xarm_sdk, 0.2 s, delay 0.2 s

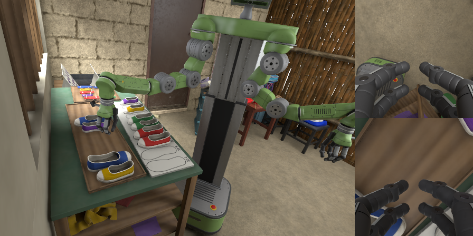R 514 -484 887, -3 -5 -100, -100 -9 4, 13, tips 19 -14 146, 18 14 147, -18 14 146, -18 -15 146. L 200 563 930, 0 1 -100, 96 27 0, 12, tips 18 15 147, 18 -14 147, -18 -14 147, -18 14 147. Base. Camera 1200 86 1420, -85 -27 -44, -36 92 13
right.set_servo_cartesian([514.0, -483.8, 886.7, 177.9, -2.5, -84.9])
right.set_gripper_position(86)
right.move_thumb(18.7, -14.3, 146.1)
right.move_index(18.4, 14.4, 146.6)
right.move_middle(-18.4, 13.8, 146.4)
right.move_ring(-18.4, -14.6, 146.1)
left.set_servo_cartesian([200.1, 563.1, 930.2, -180.0, -0.3, 105.5])
left.set_gripper_position(84)
left.move_thumb(18.4, 14.6, 146.8)
left.move_index(18.4, -13.8, 146.6)
left.move_middle(-18.4, -14.2, 146.7)
left.move_ring(-18.4, 14.2, 146.7)
base.move(0.0, 0.0, 0.0)

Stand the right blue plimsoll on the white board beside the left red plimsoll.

right.set_servo_cartesian([593.6, -440.7, 885.2, 178.4, -3.5, -49.4])
right.move_thumb(18.7, -14.4, 146.1)
right.move_index(18.4, 14.2, 146.2)
right.move_middle(-18.4, 14.1, 146.0)
right.move_ring(-18.4, -14.7, 146.0)
left.set_gripper_position(86)
left.move_index(18.4, -14.1, 146.8)
left.move_middle(-18.4, -14.5, 146.8)
left.move_ring(-18.4, 14.6, 146.8)
